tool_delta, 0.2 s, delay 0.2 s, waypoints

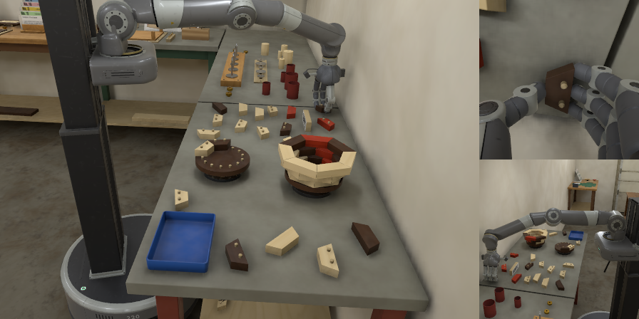R 373 577 1488, 5 100 0, -8 0 100, 29, tips 0 -28 175, 30 25 178, 0 24 178, -30 23 178. Base. Camera 610, 1 49 87, 100 -3 0

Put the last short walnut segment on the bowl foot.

R528463465501500515485t500528489i500486495m500487496r500485495 B500500500
